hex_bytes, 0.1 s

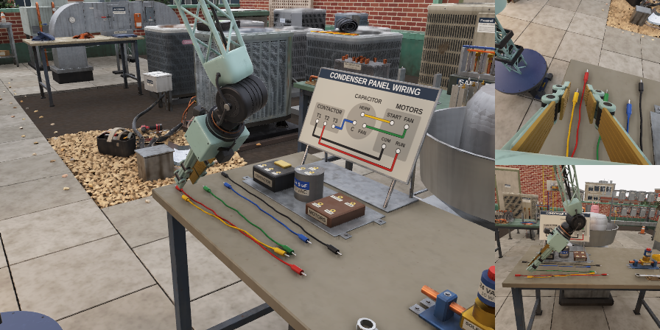R -164 459 1086, -45 75 49, 74 0 67, 32. Base. Camera 535, 0 36 93, 100 1 0

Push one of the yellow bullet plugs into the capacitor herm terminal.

7FC7FB7FF7AE835833D16800800800
